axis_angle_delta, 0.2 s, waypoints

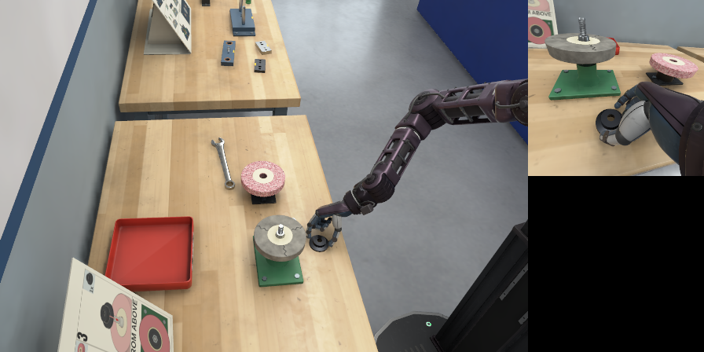R 448 -270 19, 38 40 -84, 73 -68 0, 30, tips 13 10 104, 12 69 105, 6 36 62, -9 34 55, -18 33 49. Base. Camera 864 322 940, -27 -65 -71, -94 33 5

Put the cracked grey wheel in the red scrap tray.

position: 0.0 0.0 1.7; gripper: 3.1; thumb: 0.0 -0.1 0.0; index: 0.0 0.0 0.0; middle: 0.0 0.0 0.0; ring: 0.0 0.0 0.0; little: 0.0 0.0 0.0
